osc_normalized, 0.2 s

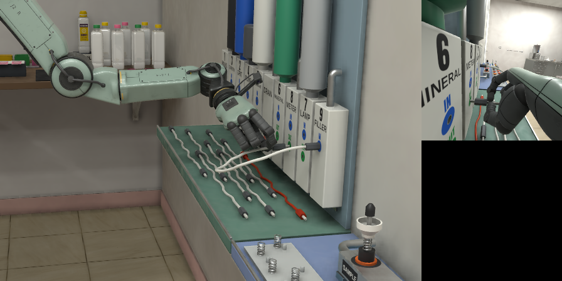R 722 -307 107, 42 -45 -79, -33 -89 32, 0, tips 23 41 129, 31 59 130, 8 54 76, -13 52 67. Camera 163 -1747 552, 27 93 -26, 96 -28 2

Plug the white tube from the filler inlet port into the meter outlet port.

[0.063, -0.007, 0.004, -0.003, -0.010, 0.013, 0.99, 0.000, 0.000, 0.000, 0.000, 0.000, 0.000, 0.000, 0.000, 0.000, 0.000, 0.000, 0.000]
